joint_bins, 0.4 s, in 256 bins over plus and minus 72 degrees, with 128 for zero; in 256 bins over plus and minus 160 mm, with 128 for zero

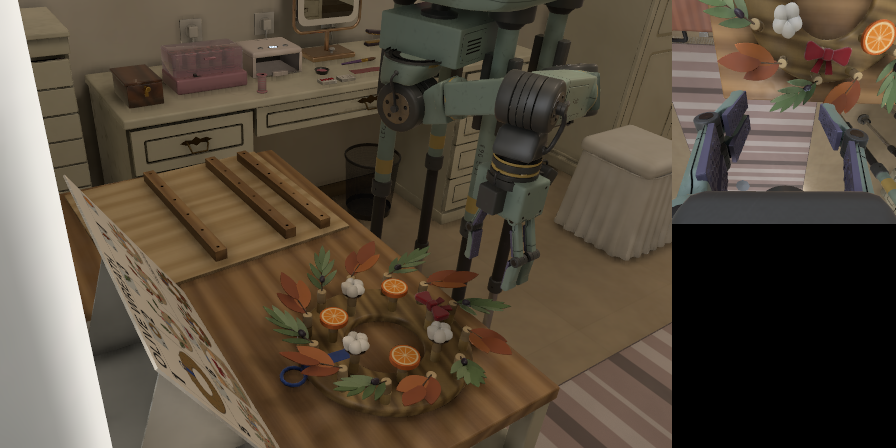R joints -93 109 80 82 72 103 -159, 581 420 170, -1 0 -100, -22 -97 0, 71. Torso joints 590. Base. Camera 1293 722 672, -65 -55 -52, -67 74 5

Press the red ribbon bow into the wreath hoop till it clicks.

139 122 138 113 135 122 125 152 128 128 128 128
